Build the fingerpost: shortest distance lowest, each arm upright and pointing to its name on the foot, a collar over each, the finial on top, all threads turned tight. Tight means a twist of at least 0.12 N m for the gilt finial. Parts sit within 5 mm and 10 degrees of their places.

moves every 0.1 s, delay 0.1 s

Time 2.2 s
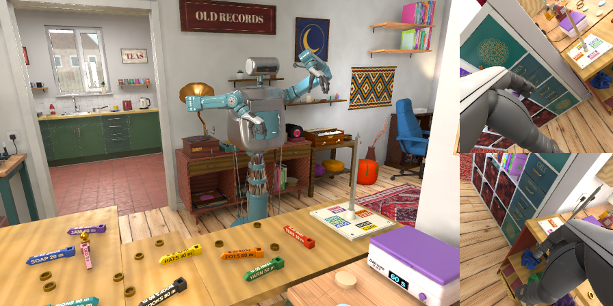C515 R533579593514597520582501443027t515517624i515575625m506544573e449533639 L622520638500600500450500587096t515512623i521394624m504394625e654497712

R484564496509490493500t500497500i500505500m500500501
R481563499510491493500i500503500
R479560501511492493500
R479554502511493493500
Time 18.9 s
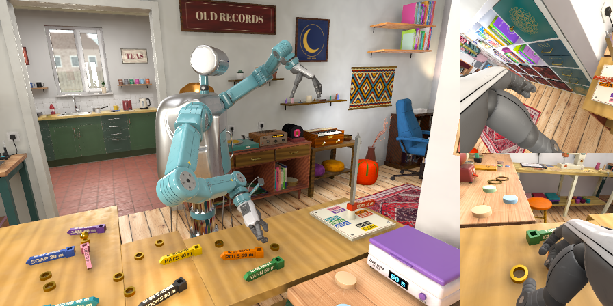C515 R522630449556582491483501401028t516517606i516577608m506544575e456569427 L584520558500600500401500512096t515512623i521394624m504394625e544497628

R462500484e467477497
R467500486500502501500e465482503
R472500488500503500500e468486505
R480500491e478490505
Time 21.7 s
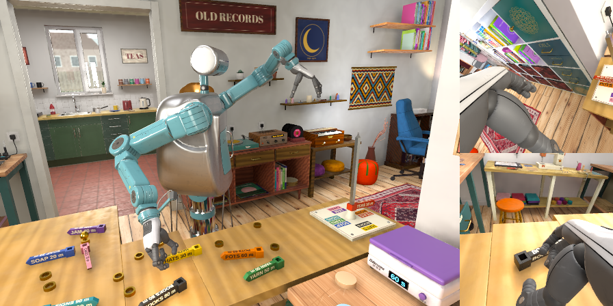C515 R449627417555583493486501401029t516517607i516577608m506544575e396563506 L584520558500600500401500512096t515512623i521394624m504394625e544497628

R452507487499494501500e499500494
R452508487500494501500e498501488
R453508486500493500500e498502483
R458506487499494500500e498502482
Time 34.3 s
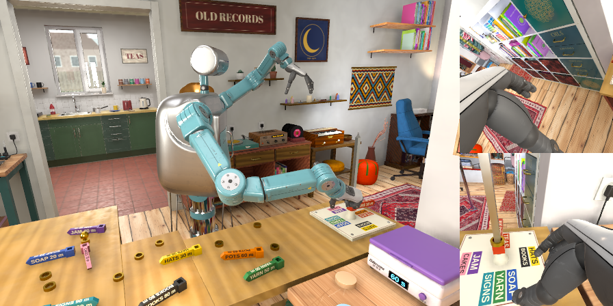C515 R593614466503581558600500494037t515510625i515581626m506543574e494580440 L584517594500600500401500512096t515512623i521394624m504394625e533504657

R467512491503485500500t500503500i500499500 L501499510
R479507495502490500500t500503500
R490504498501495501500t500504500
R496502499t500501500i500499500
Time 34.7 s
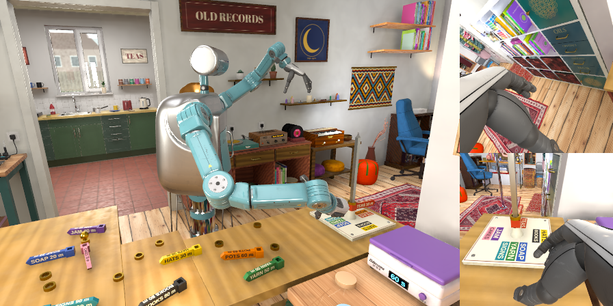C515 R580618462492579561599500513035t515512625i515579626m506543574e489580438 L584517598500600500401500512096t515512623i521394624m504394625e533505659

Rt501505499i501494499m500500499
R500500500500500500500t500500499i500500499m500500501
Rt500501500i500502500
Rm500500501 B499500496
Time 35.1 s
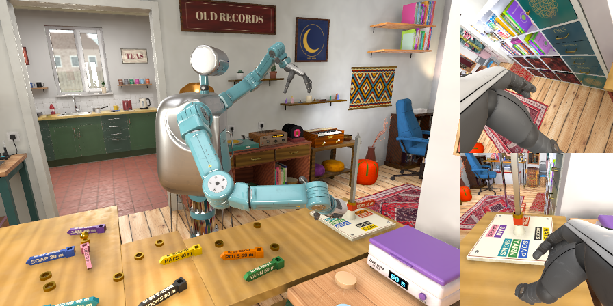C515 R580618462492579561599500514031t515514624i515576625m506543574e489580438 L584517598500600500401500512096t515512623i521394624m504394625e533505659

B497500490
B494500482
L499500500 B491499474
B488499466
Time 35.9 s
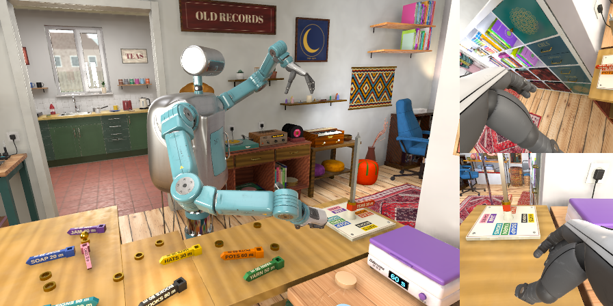C515 R554618444502579562600500496033t515514625i515580625m506543575e457580437 L581517577500600500404500529096t515512623i521394624m504394625e542505644

B478499436
B476499431
B475500427
B474500424
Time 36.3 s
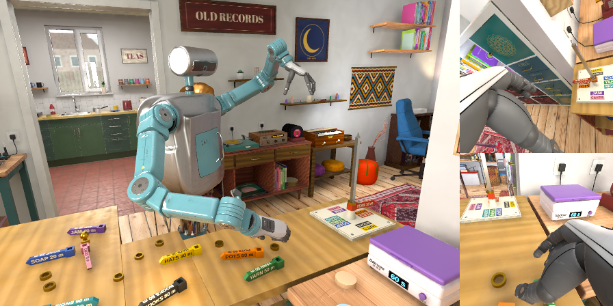C515 R519618429515579560597500476033t515514625i515580625m506543575e422580442 L573517554500600500412500548096t515512623i521394624m504394625e549505626

B474500422
B473500420
B473500419
B472500419
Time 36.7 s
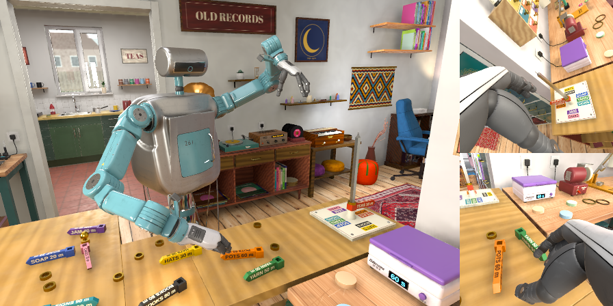C515 R475618420529579554588500453033t515514625i515580625m506543575e383580457 L558517528500600500426500568096t515512623i521394624m504394625e552505605

B472500419
B473500421
B474500423
B475499425
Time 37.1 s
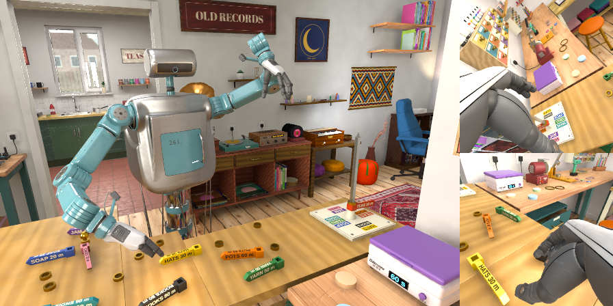C515 R429618423541579546574500433033t515514625i515580625m506543575e350580481 L536517508500600500445500584096t515512623i521394624m504394625e549505583

B476499429
B478500434
B479500438
B481500443
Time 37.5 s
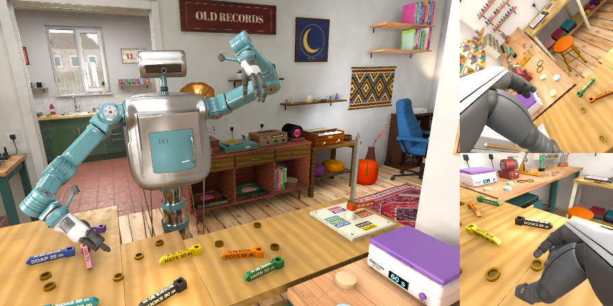C515 R391618435550579536558500418033t515514625i515580625m506543575e326580507 L514517494500600500464500593096t515512623i521394624m504394625e543505565

B483499449
B485499456
B487499463
B490500470
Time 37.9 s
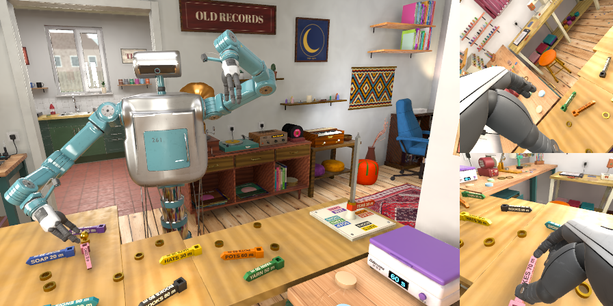C515 R366618448555579528545500411033t515514625i515580625m506543575e314580527 L497517487500600500479500598096t515512623i521394624m504394625e537505555

B493500478
B495500486
B498499493
hold
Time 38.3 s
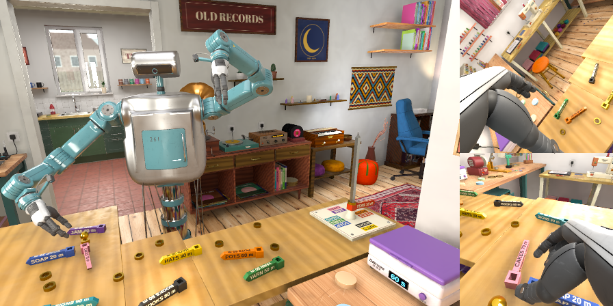C515 R357618454557579524539500408033t515514625i515580625m506543575e311580535 L490517486500600500485500599096t515512623i521394624m504394625e534505551

hold
hold
hold
hold
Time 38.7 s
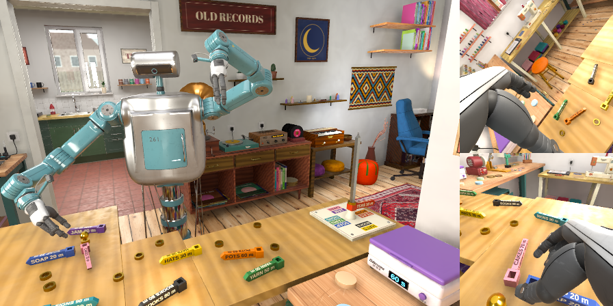C515 R357618454556579524539500408033t515514625i515580625m506543575e310580534 L490517485500600500485500599096t515512623i521394624m504394625e534505551

hold
R501507497t500502500i500499500
R502515495
R503525493500499500500t500507499i500494499m500500499
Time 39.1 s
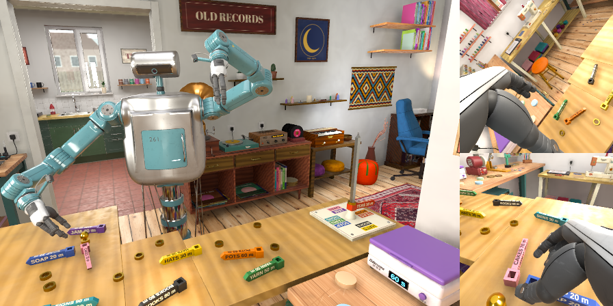C515 R357620453556579524539500408032t515515625i515579625m506543575e312581533 L490517485500600500485500599096t515512623i521394624m504394625e534505551

R503531492t500502500i500498500
R502530495t500504500i500495500
R501525498t500503500i500496500
R500517499t500504500m500500501
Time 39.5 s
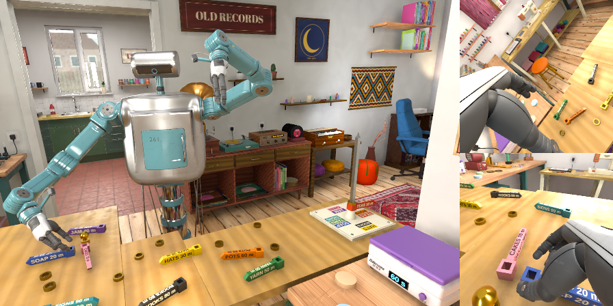C515 R358632451556579525540500408026t515519624i515575625m506543574e319584530 L490517485500600500485500599096t515512623i521394624m504394625e534505551

R500511500t500504500i500496500
R500505500t500504500i500496500
Rt500504500
Rt500504500i500496500
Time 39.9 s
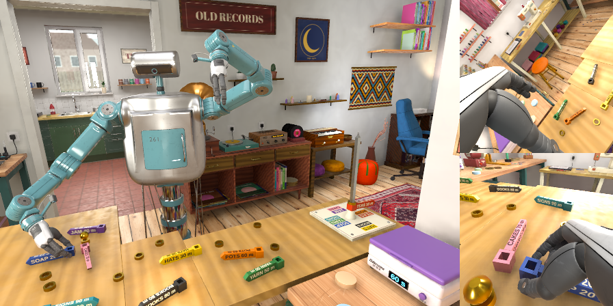C515 R358636450556579525540500408019t515523624i515570625m506543574e320585529 L490517485500600500485500599096t515512623i521394624m504394625e534505551

Rt500504500i500496500
Rt500504500
Rt500504500i500496500
Rt500504500i500496500
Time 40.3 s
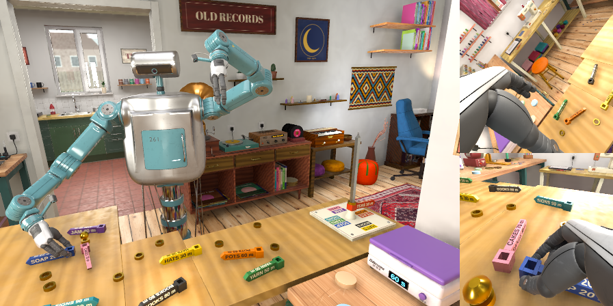C515 R358636450556579525540500408013t516528624i516567625m506543574e320585529 L490517485500600500485500599096t515512623i521394624m504394625e534505551

Rt500503499i500497499
Rt500509497i501491497m500500497
Rt501516495i502485495
Rt501517495i502484495m500500497
Rt501517495i502484495m500500497
R500493500m500500497
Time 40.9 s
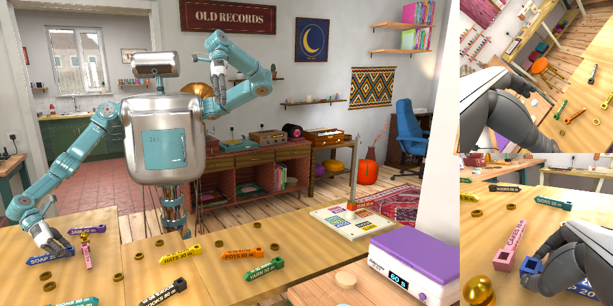C515 R358636450556579525540500408010t515529624i515565625m506543571e320585529 L490517485500600500485500599096t515512623i521394624m504394625e534505551

R500484500m500500497
R502470500m500500497
R506457499
R517450497500502500500m500500497
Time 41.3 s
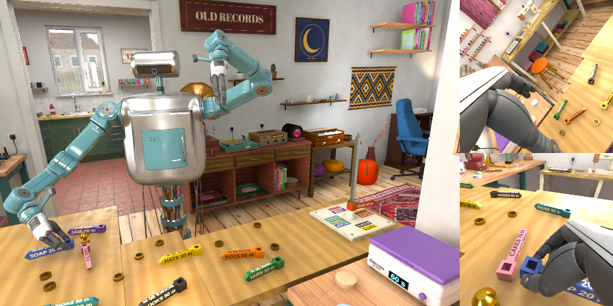C515 R359624450556579525540500408010t515529624i515565625m506544567e316582531 L489517485500600500485500599096t515512623i521394624m504394625e534505551

R528449496500503500500
R537451496500503501500m500500497
R542454495500503501500
R544455494499504500500
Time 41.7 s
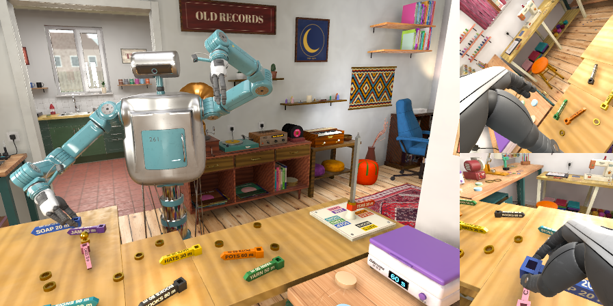C515 R374603449556580522536501407010t515529624i515565625m506544564e315578528 L490517485500600500485500599096t515512623i521394624m504394625e534505551

R544456495499504500500m500501498
R544457495500504500500
R545457494500504500500
R545457494500504501500
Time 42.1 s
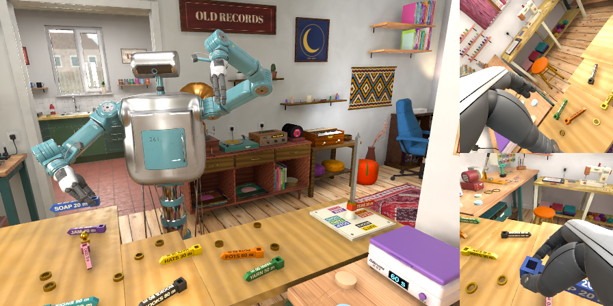C515 R393584448557580518530500405010t515529624i515565625m506544563e322574518 L489517485500600500485500599096t515512623i521394624m504394625e534505551

R544456495500504501500
R544456495499504501500
R544457494499504501500
R544457494500504501500
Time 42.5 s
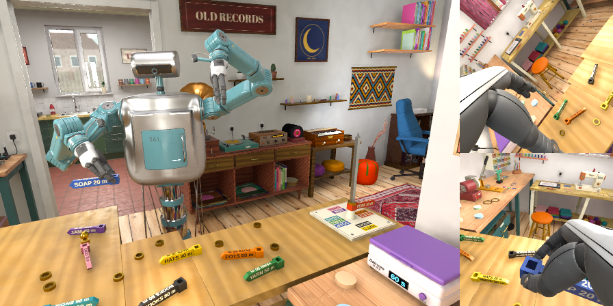C515 R412566446556582514524500403010t515529624i515565625m506544562e336566507 L489517485500600500485500599096t515512623i521394624m504394625e534505551

R544457494500504500500
R544457495499504500500
R544457495499504501500
R541460495500504501500
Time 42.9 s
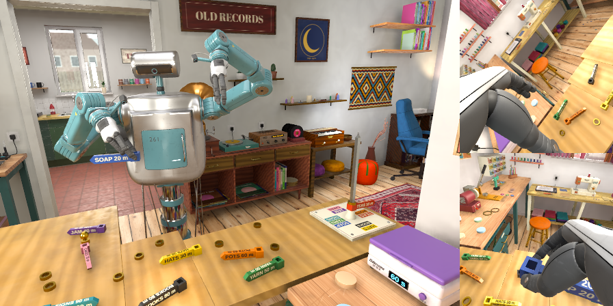C515 R431547444556582511519500402010t515529624i515565625m506544562e353553499 L489517485500600500485500599096t515512623i521394624m504394625e534505551

R536465496500503501500
R526474497499503500500
R516484498499502500500
R507493499
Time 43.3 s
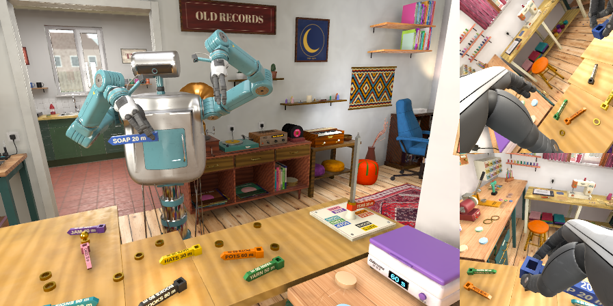C515 R443536443556583508515500401010t515529624i515565625m506544562e365542497 L490517485500600500485500599096t515512623i521394624m504394625e534505551

hold
hold
hold
B500503501
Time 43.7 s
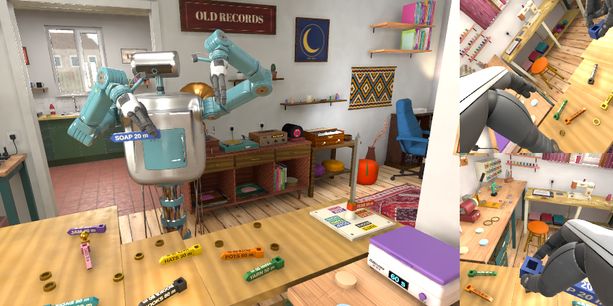C515 R444535443556583508515500401010t515529624i515565625m506544562e366541497 L490517485500600500485500599096t515512623i521394624m504394625e534505551

B500510503
B500518505
B500526507
B500533509
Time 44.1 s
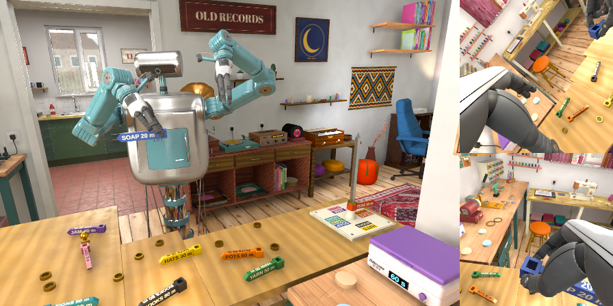C515 R453535445556582509516500401010t515529624i515565625m506544562e374541498 L498517488500600500484500599096t515512623i521394624m504394625e542505554

B500540511
B501546513
B500552514
B500556516
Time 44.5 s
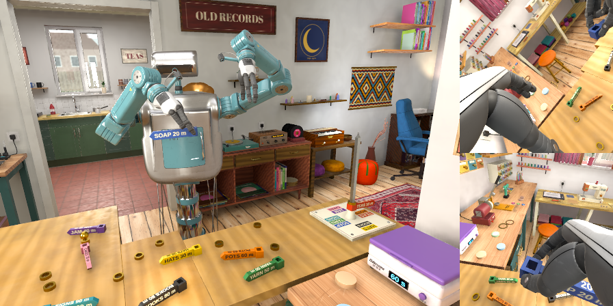C515 R478535449555583511520500402010t515529624i515565625m506544562e397541499 L522517494500600500480500598096t515512623i521394624m504394625e563505562

B500560517
B500564518
B500567518
B500569519
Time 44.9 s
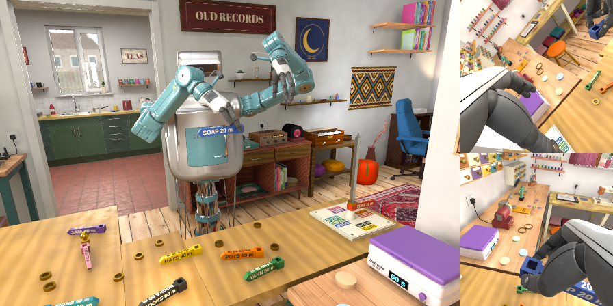C515 R514535457555583514525500403010t515529624i515565625m506544562e431541503 L555517504500600500474500597096t515512623i521394624m504394625e592505574

B499569520
R500499500 B499569520
B500569519
B500567518
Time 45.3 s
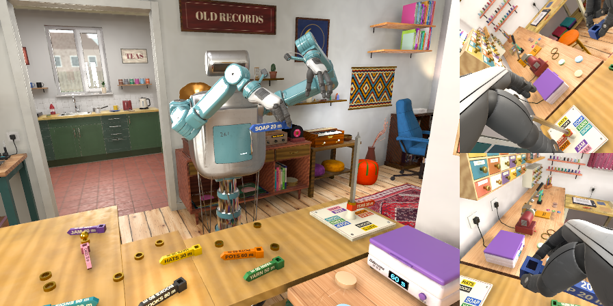C515 R553535469554583517531500405010t515529624i515565625m506544562e467541509 L591517518500600500469500595096t515512623i521394624m504394625e624505590

B500564518
B500561517
B500557516
B500553515
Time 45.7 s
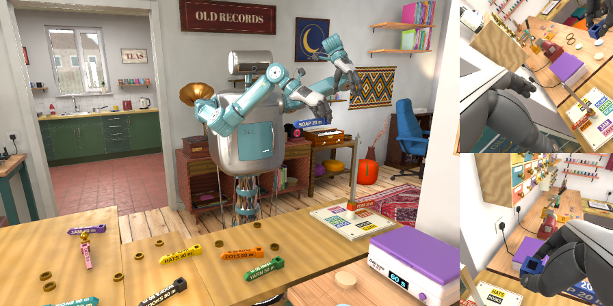C515 R586535481553583520536500407010t515529624i515565625m506544562e498541516 L622517532500600500464500593096t515512623i521394624m504394625e651505606

B500547513
R499500500 B500541511
B500534509
B500527508
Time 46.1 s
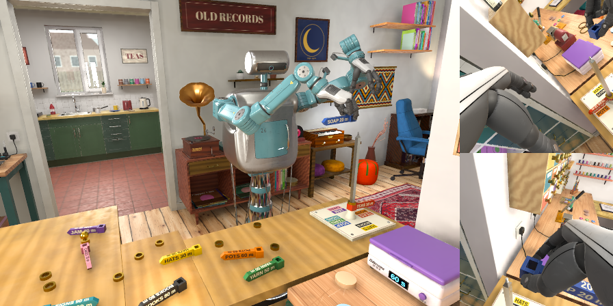C515 R609535490552583522539500408010t515529624i515565625m506544562e519541522 L643517543500600500460500592096t515512623i521394624m504394625e669505617

B500520506
B500512503
hold
hold
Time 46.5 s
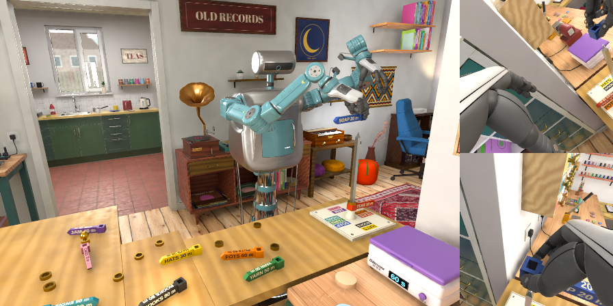C515 R616535494551583522540500409010t515529624i515565625m506544562e526541524 L649517546500600500459500591096t515512623i521394624m504394625e674505621

hold
hold
hold
hold
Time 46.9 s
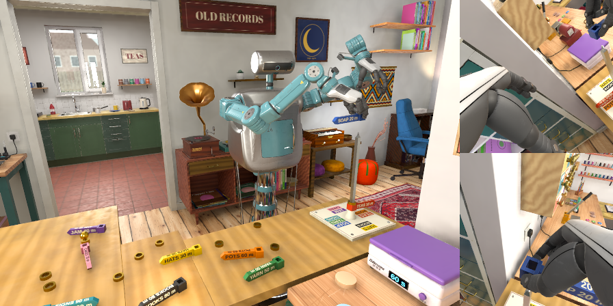C515 R615535493552583522540500409010t515529624i515565625m506544562e526541524 L648517546500600500459500591096t515512623i521394624m504394625e674505621

hold
hold
hold
R500507500500500502500
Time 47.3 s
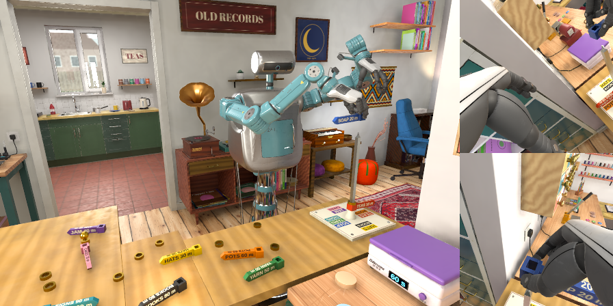C515 R615535493552583522540500409010t515529624i515565625m506544562e526541524 L648517546500600500459500591096t515512623i521394624m504394625e674505621

R500515500499500503500
R500522500499501503500
R500524500
R500523501
